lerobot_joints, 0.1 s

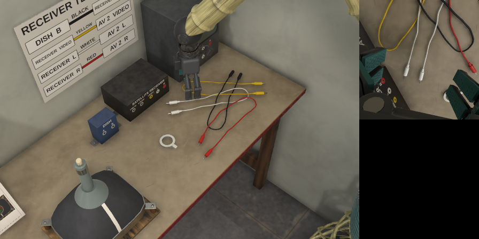R joints 143 8 -7 104 -4 -38 -33, 734 -342 104, 0 0 -100, -43 90 0, 112. Torso joints 476. Base. Camera 465 620 1119, 20 -61 -77, -96 -27 -3
{"j1.pos": 142.7, "j2.pos": 8.2, "j3.pos": -6.5, "j4.pos": 103.9, "j5.pos": -3.8, "j6.pos": -38.0, "j7.pos": -32.9, "grip.pos": 100, "t1.pos": 476.3, "forward.pos": 0.0, "left.pos": 0.0, "turn_left.pos": 0.0}

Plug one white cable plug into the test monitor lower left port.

{"j1.pos": 143.2, "j2.pos": 8.2, "j3.pos": -6.6, "j4.pos": 103.8, "j5.pos": -3.8, "j6.pos": -38.6, "j7.pos": -32.9, "grip.pos": 100, "t1.pos": 450.6, "forward.pos": 0.2, "left.pos": 0.0, "turn_left.pos": 0.0}
